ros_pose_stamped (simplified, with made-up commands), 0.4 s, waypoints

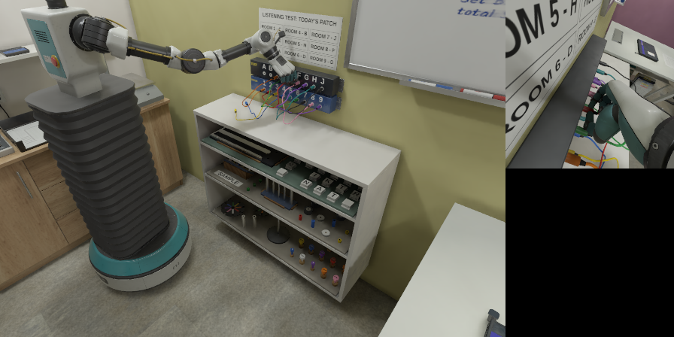R 565 -639 1037, 32 3 -95, -17 -98 -8, 0, tips 16 36 106, 18 56 109, 6 45 63, -10 43 56, -22 42 51. Base. Camera -636 -1296 1549, 66 48 -58, 57 -82 -3
pose: {position: {x: 0.5655, y: -0.6393, z: 1.0373}, orientation: {x: -0.982, y: 0.090, z: -0.161, w: 0.028}}
gripper: {position: 0.0000}
thumb: {thumb_x: 0.0160, thumb_y: 0.0362, thumb_z: 0.1060}
index: {index_x: 0.0184, index_y: 0.0561, index_z: 0.1087}
middle: {middle_x: 0.0064, middle_y: 0.0447, middle_z: 0.0626}
ring: {ring_x: -0.0099, ring_y: 0.0428, ring_z: 0.0561}
little: {little_x: -0.0221, little_y: 0.0422, little_z: 0.0511}
base: {forward: 0.0000, left: 0.0000, turn_left: 0.000}

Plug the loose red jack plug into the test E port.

pose: {position: {x: 0.5680, y: -0.6380, z: 1.0371}, orientation: {x: -0.982, y: 0.086, z: -0.165, w: 0.030}}
thumb: {thumb_x: 0.0215, thumb_y: 0.0598, thumb_z: 0.0890}
index: {index_x: 0.0236, index_y: 0.0338, index_z: 0.0914}
middle: {middle_x: 0.0063, middle_y: 0.0447, middle_z: 0.0627}
ring: {ring_x: -0.0101, ring_y: 0.0435, ring_z: 0.0551}
little: {little_x: -0.0218, little_y: 0.0422, little_z: 0.0513}
base: {forward: 0.0002, left: -0.0001, turn_left: 0.001}
